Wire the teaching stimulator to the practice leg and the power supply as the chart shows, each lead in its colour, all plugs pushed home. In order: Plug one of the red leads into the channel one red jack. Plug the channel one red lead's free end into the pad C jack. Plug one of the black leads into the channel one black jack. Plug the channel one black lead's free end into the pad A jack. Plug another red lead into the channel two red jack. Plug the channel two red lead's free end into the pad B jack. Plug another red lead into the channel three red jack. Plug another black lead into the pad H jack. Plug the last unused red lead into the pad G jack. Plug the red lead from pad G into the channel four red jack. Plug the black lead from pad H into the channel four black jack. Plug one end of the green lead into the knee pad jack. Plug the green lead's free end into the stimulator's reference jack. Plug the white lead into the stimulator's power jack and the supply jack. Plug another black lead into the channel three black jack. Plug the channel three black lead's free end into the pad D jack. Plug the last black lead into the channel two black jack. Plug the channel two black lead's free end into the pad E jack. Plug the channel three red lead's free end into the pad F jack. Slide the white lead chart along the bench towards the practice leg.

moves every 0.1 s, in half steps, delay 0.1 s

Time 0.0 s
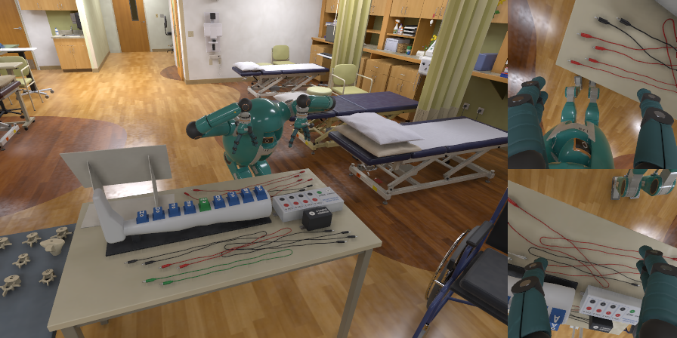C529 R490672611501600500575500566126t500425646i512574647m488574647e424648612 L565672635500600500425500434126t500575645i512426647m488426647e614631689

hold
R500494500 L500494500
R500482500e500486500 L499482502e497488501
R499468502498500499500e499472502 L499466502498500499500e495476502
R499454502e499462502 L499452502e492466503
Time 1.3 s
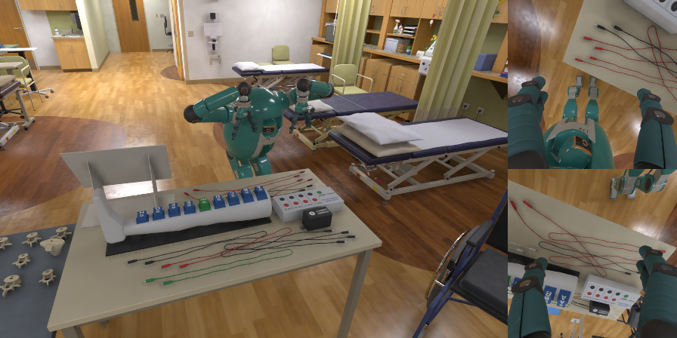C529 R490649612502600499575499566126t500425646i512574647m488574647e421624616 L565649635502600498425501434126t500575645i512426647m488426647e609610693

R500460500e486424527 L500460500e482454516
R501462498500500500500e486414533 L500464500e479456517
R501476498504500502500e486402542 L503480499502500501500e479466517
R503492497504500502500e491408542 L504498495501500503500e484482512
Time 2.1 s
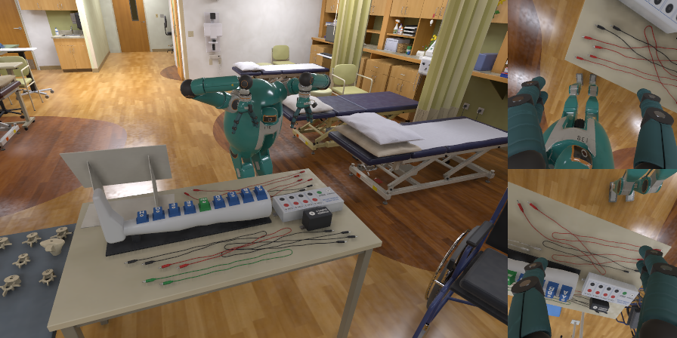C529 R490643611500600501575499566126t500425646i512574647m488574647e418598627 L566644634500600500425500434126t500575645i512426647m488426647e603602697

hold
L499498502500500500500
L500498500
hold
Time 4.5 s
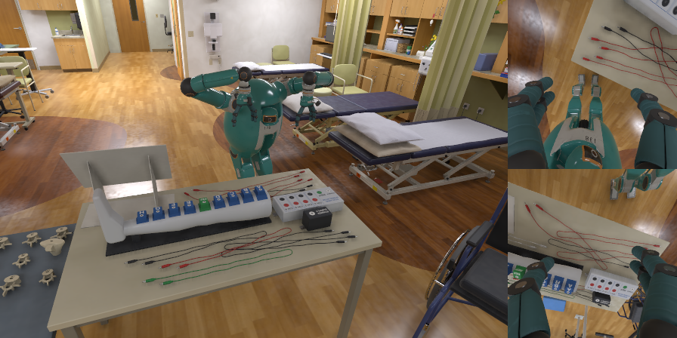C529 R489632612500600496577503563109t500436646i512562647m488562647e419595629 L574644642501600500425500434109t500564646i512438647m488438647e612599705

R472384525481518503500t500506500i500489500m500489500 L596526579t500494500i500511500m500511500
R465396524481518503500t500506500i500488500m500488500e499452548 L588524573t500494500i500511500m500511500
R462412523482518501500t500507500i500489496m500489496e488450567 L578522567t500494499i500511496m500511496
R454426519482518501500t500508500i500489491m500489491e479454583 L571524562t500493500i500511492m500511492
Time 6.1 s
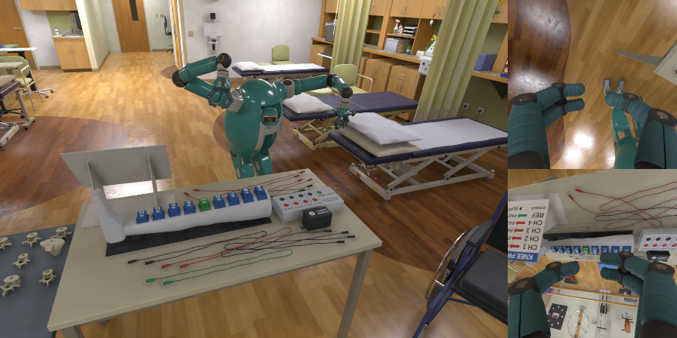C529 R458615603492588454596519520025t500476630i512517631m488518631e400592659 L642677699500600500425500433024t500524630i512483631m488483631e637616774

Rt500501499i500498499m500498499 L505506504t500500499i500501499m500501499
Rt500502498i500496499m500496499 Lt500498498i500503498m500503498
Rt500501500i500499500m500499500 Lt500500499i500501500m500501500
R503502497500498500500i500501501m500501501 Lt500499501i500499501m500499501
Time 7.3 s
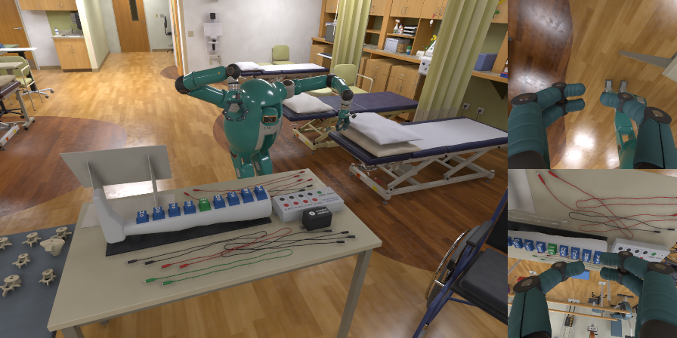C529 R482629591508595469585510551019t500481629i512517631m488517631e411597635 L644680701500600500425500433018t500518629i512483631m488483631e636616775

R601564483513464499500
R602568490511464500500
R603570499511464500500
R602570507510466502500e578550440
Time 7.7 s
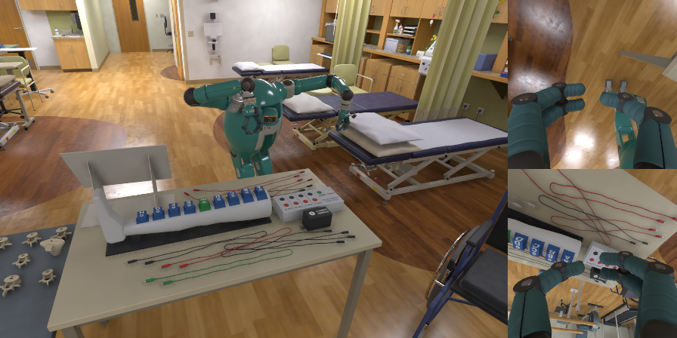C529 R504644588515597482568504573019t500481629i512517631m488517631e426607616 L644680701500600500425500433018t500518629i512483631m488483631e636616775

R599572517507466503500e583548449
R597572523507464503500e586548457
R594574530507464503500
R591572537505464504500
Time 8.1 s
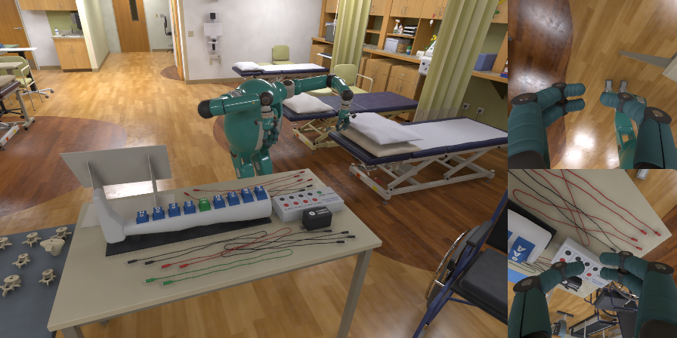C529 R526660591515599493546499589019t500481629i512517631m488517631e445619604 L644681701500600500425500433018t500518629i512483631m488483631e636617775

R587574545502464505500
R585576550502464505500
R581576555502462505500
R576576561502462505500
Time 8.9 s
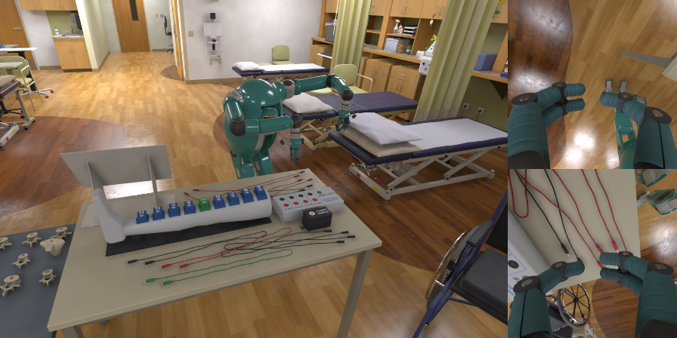C529 R561694616506600503490498599019t500481629i512517631m488517631e484639601 L644680701500600500425500433018t500518629i512483631m488483631e636616775

R544578574496460505500
R532572562496466505500
R517564542497476503500
R503550523497486501500
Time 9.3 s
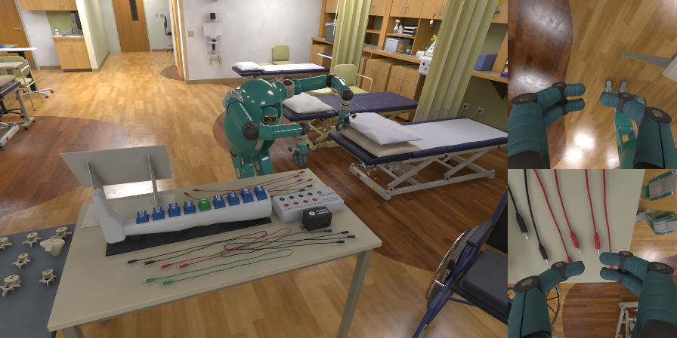C529 R571710631501600501461500592019t500481629i512517631m488517631e499648608 L644681701500600500425500433018t500518629i512483631m488483631e636616775

R499528508
hold
hold
R498504499
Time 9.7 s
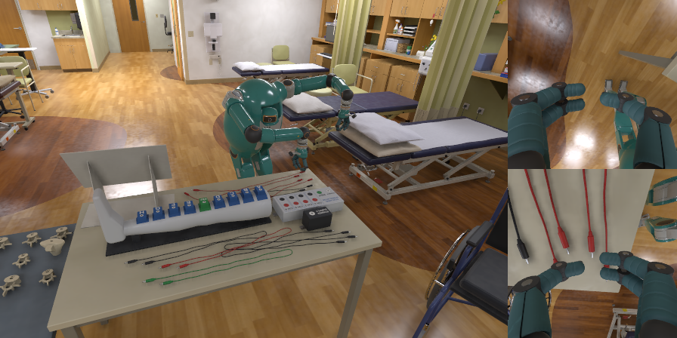C529 R571717634500600499455501589019t500481629i512517631m488517631e501652610 L644680701500600500425500433018t500518629i512483631m488483631e636616775

R489522495503498499500
R481542489
R475546487500498500500
R477540488500498500500
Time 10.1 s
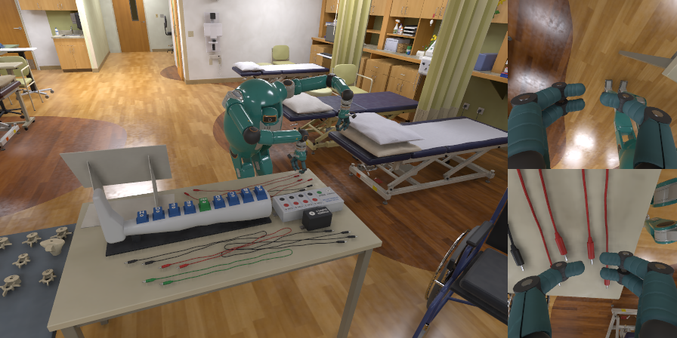C529 R569722633500600501454500589019t500481629i512517631m488517631e498654609 L644680701500600500425500433018t500518629i512483631m488483631e636616775

R486530492
R495522496500498500500
R498510499
hold
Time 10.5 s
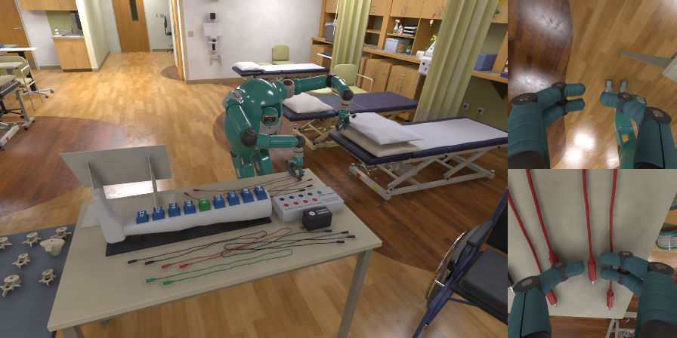C529 R566729631500600501453500588018t500482629i512517631m488517631e495657609 L644680701500600500425500433018t500518629i512483631m488483631e636616775

hold
hold
hold
hold
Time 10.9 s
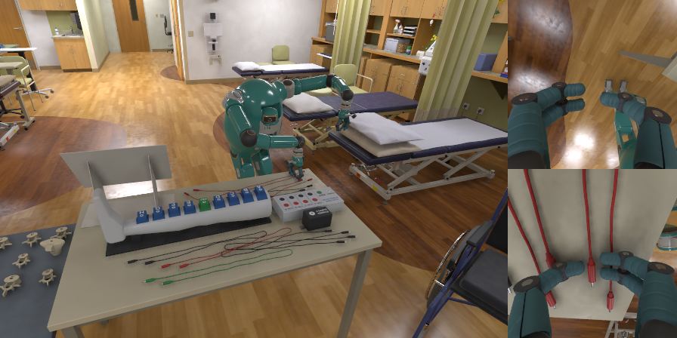C529 R566729631500600500453500588019t500482629i512517631m488517631e495657609 L644680701500600500425500433018t500518629i512483631m488483631e636616775

R500502500
R500504500
hold
hold
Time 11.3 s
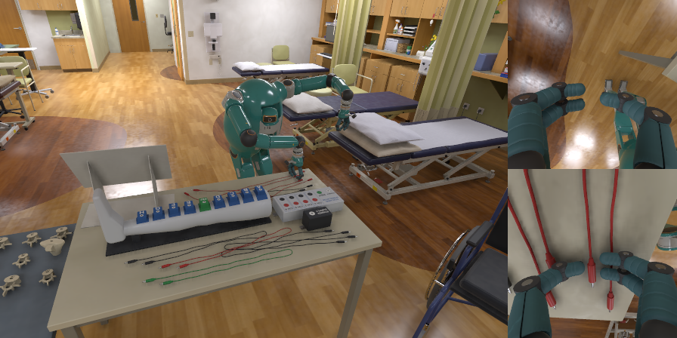C529 R566729631500600500453500588019t500482629i512517631m488518631e495657609 L644680701500600500425500433018t500518629i512483631m488483631e636616775

Rt500505500i500495500m500495500
hold
Ri500495500m500495500
Rt500503500i500495500m500495500
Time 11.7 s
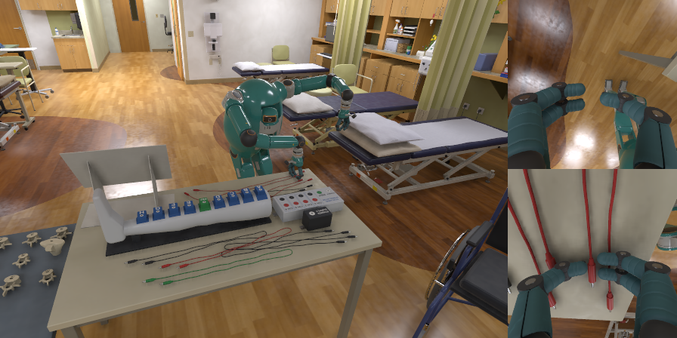C529 R566729631500600501453500588011t500486629i512514630m488514631e495657609 L644680701500600500425500433018t500518629i512483631m488483631e636616775

R501502498t500503500i500495500m500495500
Rt500503500i500495500m500495500
Rt500499500i500499500m500499500
R500502500t500507496i500494497m500493497
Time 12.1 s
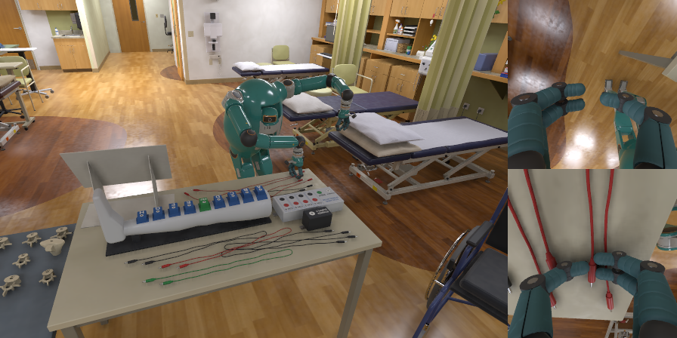C529 R566729631500600501453500588006t500488630i512510631m488511631e495657609 L644680701500600500425500433018t500518629i512483631m488483631e636616775

Rt500514491i500488493m500488493
Rt500518487i500485490m500484490
Rt500517488
Ri500486492
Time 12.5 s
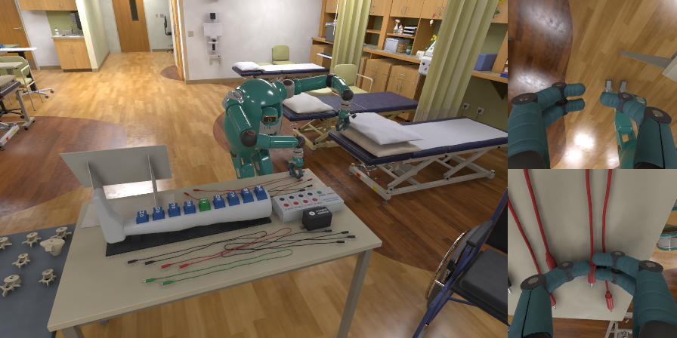C529 R566729631500600501453500588002t500489629i512508629m488509630e495657609 L644680701500600500425500433018t500518629i512483631m488483631e636616775

hold
hold
R501476494
R502452486498498499500
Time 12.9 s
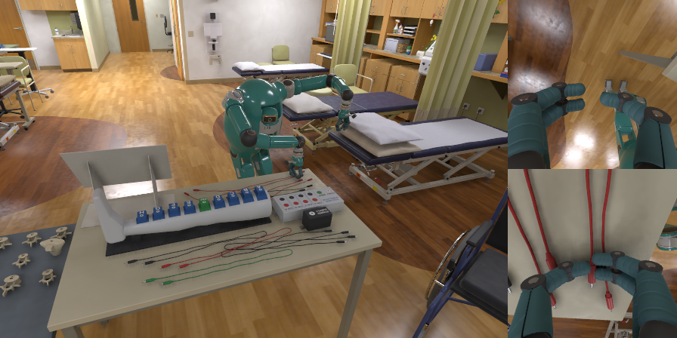C529 R566729631500600501453499588002t500489629i512508630m488509630e495657609 L644680701500600500425500433018t500518629i512483631m488483631e636616775

R507436464485490500500
R510434448471478501500
R512442433462470503500
R511454424455468504500
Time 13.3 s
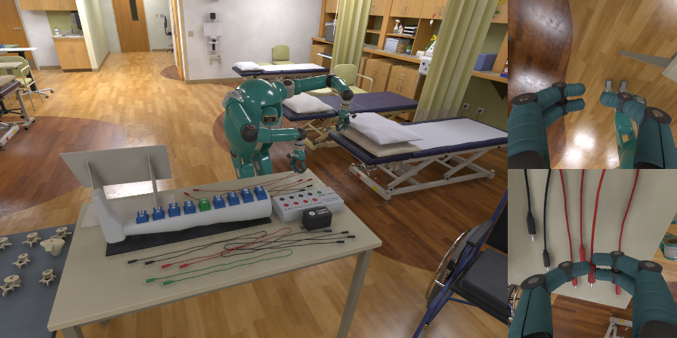C529 R567715621501599486443512581002t500489629i512508630m488509630e496649607 L644680701500600500425500433018t500518629i512483631m488483631e636616775

R512462427451466507500
R512466429451466511500
R513472431450468515500
R512474433449470517500
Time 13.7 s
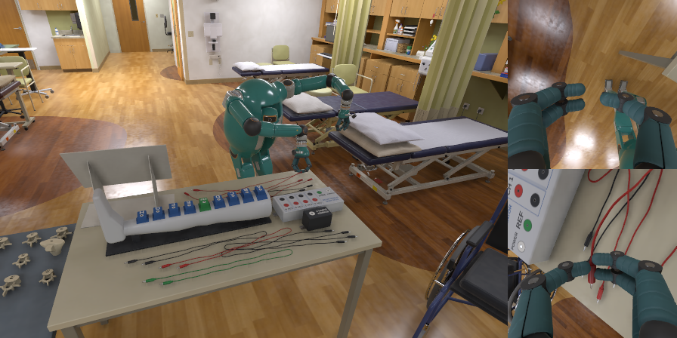C529 R570707604503588452424533555002t500489629i512508630m488509630e499640606 L644680701500600500425500433018t500518629i512483631m488483631e636616775

R511476435449470521500
R511476435448472523500
R512478433448476525500
R512480433449478526500
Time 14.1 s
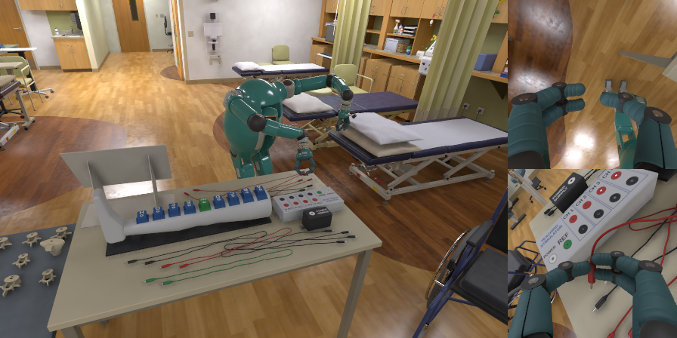C529 R573701589504563423409535523002t500489629i512508630m488509630e505635608 L644680701500600500425500433018t500518629i512483631m488483631e636616775

R511480430450482529500
R511480426450484530500
R513482421449488532500
R513486414451492531500
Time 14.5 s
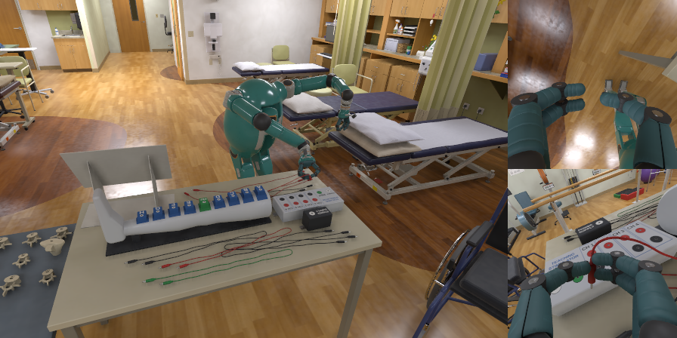C529 R576695572506530405402517500002t500489629i512508630m488509630e512635612 L644680701500600500425500433018t500518629i512483631m488483631e636616775

R513492410457494529500
R512504412463496525500
R509524434478498516500
R506538461490498507500
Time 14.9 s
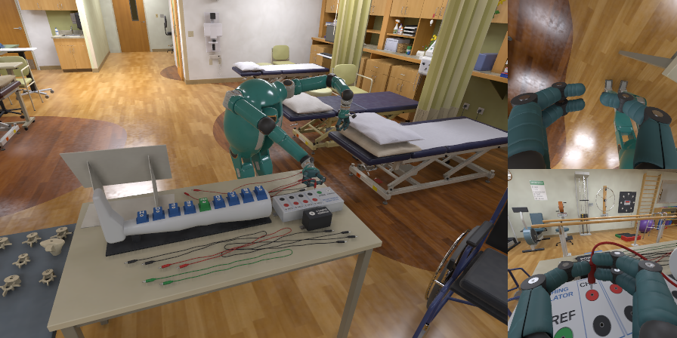C529 R579693553506500400400496494002t500489629i512508630m488509630e518643618 L644680701500600500425500433018t500518629i512483631m488483631e636616775

R503530484
R499514497500500500500
hold
hold
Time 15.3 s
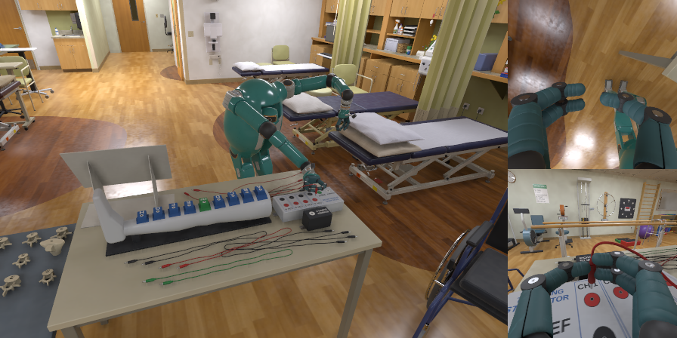C529 R580698550506498400400494494002t500489629i512508630m488509630e520650621 L644680701500600500425500433018t500518629i512483631m488483631e636616775

hold
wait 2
R500504500501500498500
R499508502
R499512502503500499500
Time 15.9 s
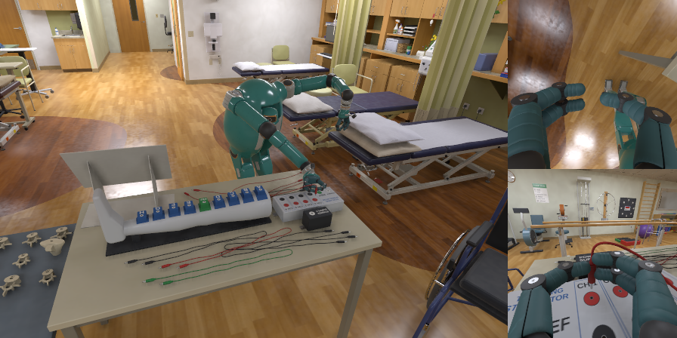C529 R579698550506498400400494494002t500489629i512508630m488509630e520651622 L644680701500600500425500433018t500518629i512483631m488483631e636616775

R500514500
R501516498
R499516497
R499512497
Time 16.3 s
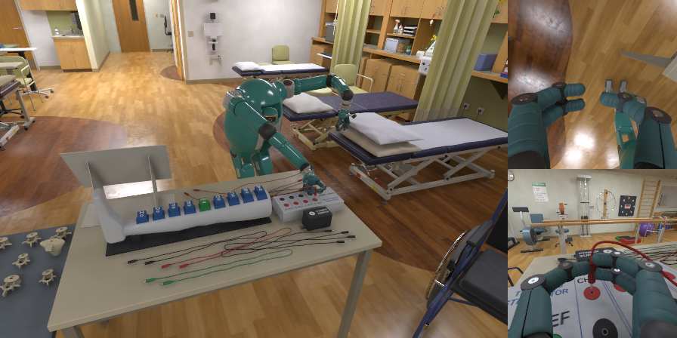C529 R579701550506500400400495494002t500489629i512508630m488509630e521653623 L644680701500600500425500433018t500518629i512483631m488483631e636616775

R501508498
R501506498
R500508496
R501510498
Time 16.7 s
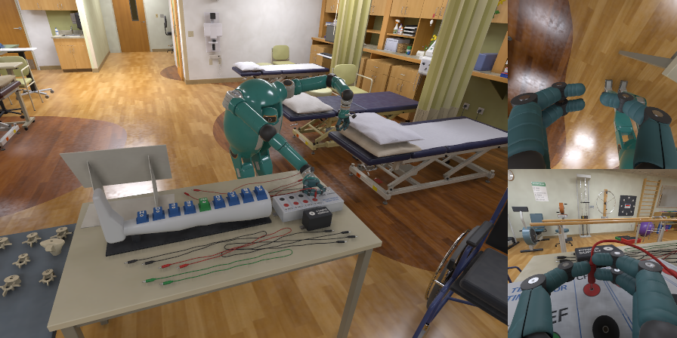C529 R579703550506500400400495494002t500489629i512508630m488509630e521655624 L644680701500600500425500433018t500518629i512483631m488483631e636616775

R499508502
R499504502
R500504500
hold
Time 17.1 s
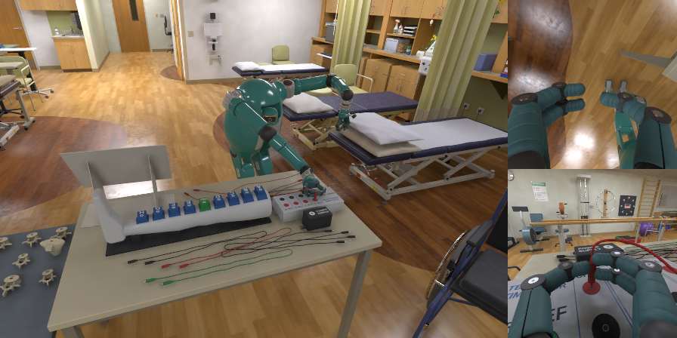C529 R579704550506499400400495494002t500489629i512508630m488509630e521657625 L644680701500600500425500433018t500518629i512483631m488483631e636616775

hold
hold
R500510500
R500516500
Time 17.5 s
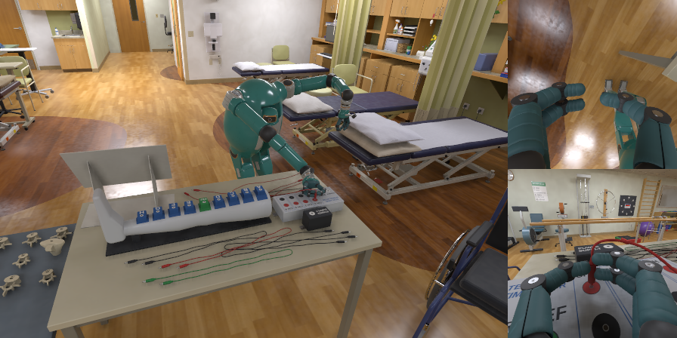C529 R579705549506499400400495494002t500489629i512508630m488509630e521657625 L644680701500600500425500433018t500518629i512483631m488483631e636616775

R501522503
R499526502
R499530502
R500532500504498500500
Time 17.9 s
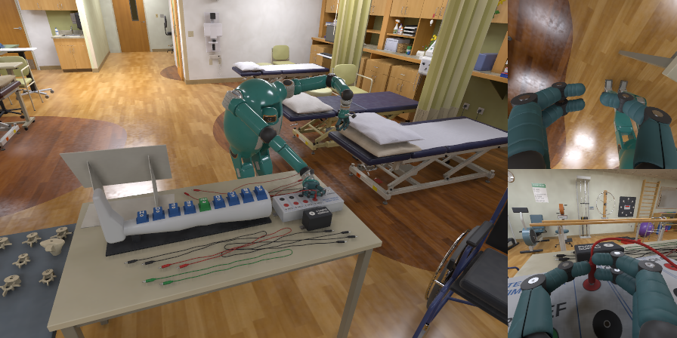C529 R580707550506498400400495494002t500489629i512508630m488509630e522661628 L644681701500600500425500433018t500518629i512483631m488483631e636616775

R498526499
hold
R498522499502500501500
hold
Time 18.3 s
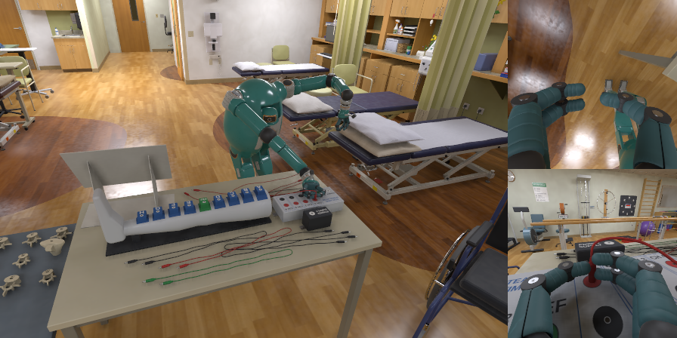C529 R580707550506499400400496494002t500489629i512508630m488509630e522661628 L644681701500600500425500433018t500518629i512483631m488483631e636616775

hold
R501510498t500517488
R498514499t500512492i500491494m500490494
R498512499t500501498i500501499m500500498
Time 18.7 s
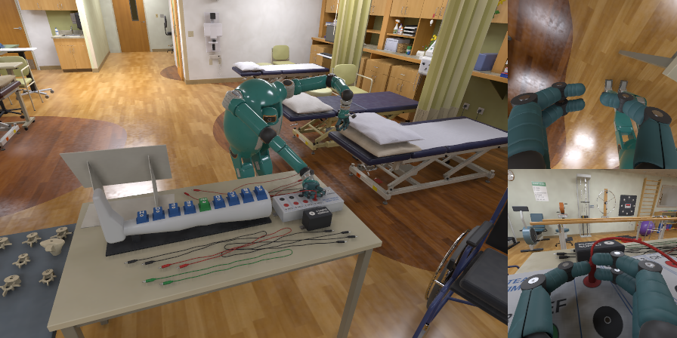C529 R580707550506499400400495494002t500489629i512508630m488509630e522661628 L644681701500600500425500433018t500518629i512483631m488483631e636617775

R498508504t500493501i500509501m500507500
R499502523t500492501i500510501m500508500
R497488547501500498500t500492502i500509501m500507501
R498482574510502491500t500497500i500504500
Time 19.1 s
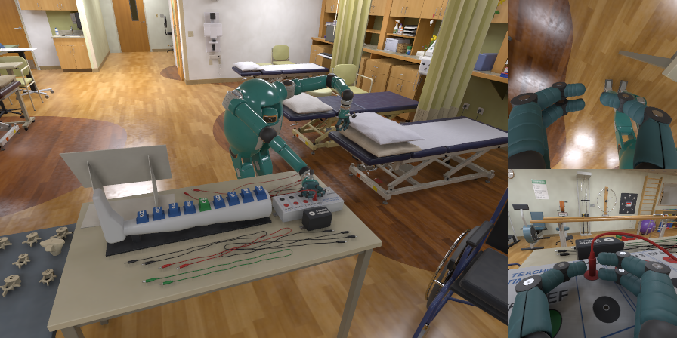C529 R580708553507501400400495493016t500483629i512516631m488516630e521659626 L644681701500600500425500433018t500518629i512483631m488483631e636616775

R501482592523502486500i500501500m500501500
R502490599537504481500i500499500
R504496600545506476500
R506498596549510473500
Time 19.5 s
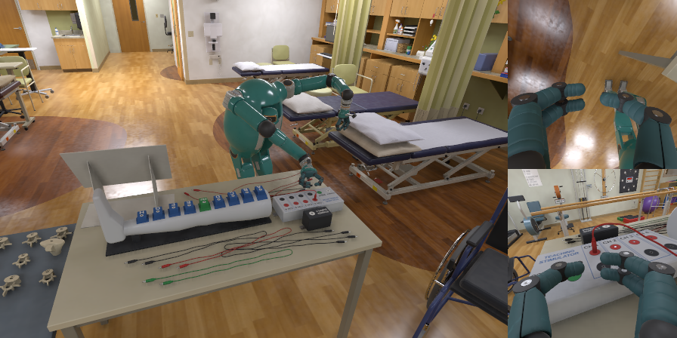C529 R579706576506525403401511496019t500481629i512517631m488518631e518646618 L644680701500600500425500433018t500518629i512483631m488483631e636616776

R506500592551512474500
R504504585552514475500
R504506580552518475500
R505506579552522477500
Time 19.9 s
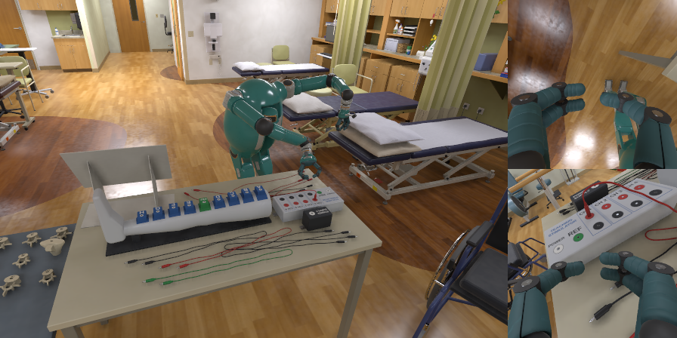C529 R580707593505555417404527511019t500481629i512517631m488518631e515643615 L644680701500600500425500433018t500518629i512483631m488483631e636616775

R503506578552522481500
R503506578554524482500
R503506578553526484500
R505510579551528487500
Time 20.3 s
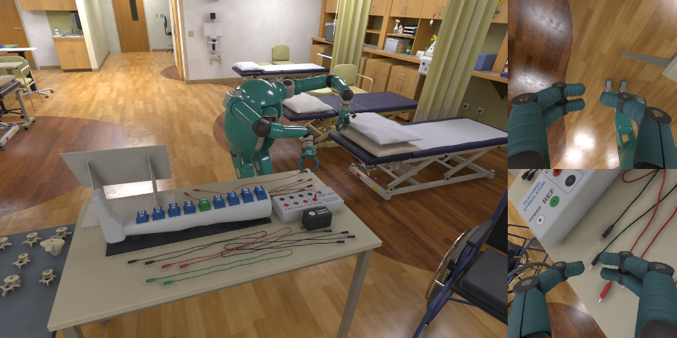C529 R581708611503583444413530540019t500481629i512517631m488518631e512645614 L644680701500600500425500433018t500518629i512483631m488483631e636616775

R506510581550528489500
R506512586549528493500
R505514589547528497500e503528512
R502520590542526499500
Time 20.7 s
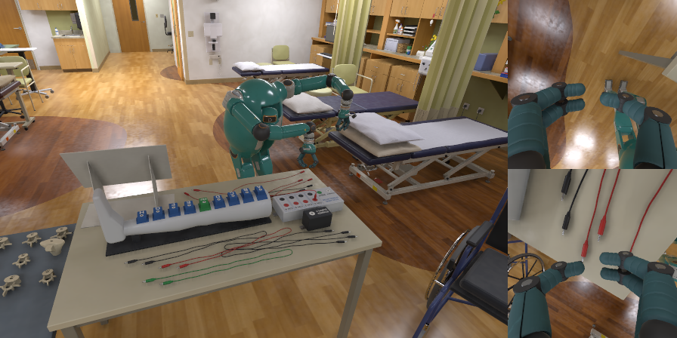C529 R582711630501597478426516566019t500481629i512517631m488518631e512651615 L644680701500600500425500433018t500518629i512483631m488483631e636616775

R502526586536522498500
R499536563524514500500
R496538535513508501500
R495526515
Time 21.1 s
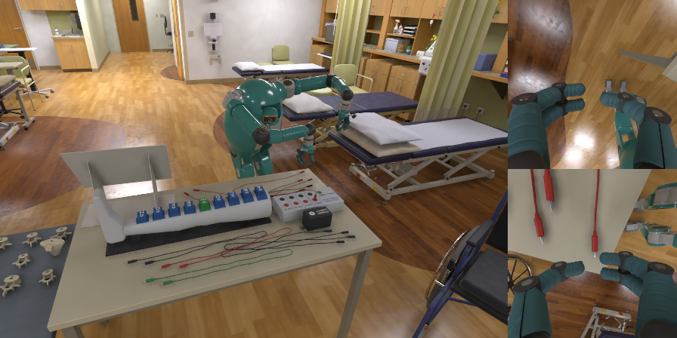C529 R582717647500600500437500578019t500481629i512517631m488518631e512658618 L644680701500600500425500433018t500518629i512483631m488483631e636616775

R498510505
hold
hold
R491520490500502500500
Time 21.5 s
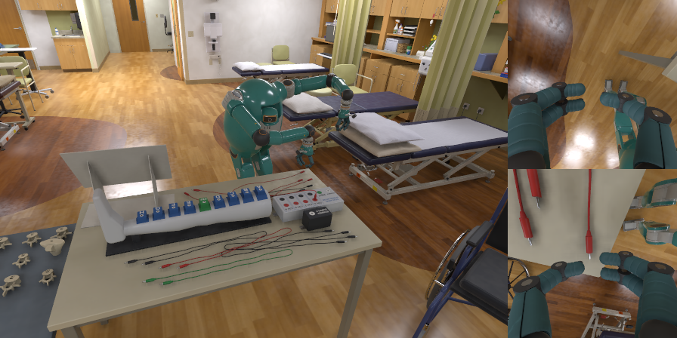C529 R581720648500600501437499578019t500481629i512517631m488518631e512660619 L644680701500600500425500433018t500518629i512483631m488483631e636616775

R482538481498504499500
R477542479498504499500
R480534480498504499500
R486526487
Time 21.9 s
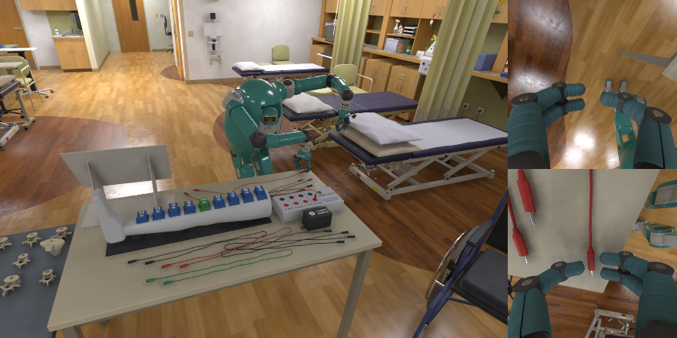C529 R577727645500600500439500580019t500481629i512517631m488518631e508663618 L644680701500600500425500433018t500518629i512483631m488483631e636616775

R495518496
R500510500
hold
hold
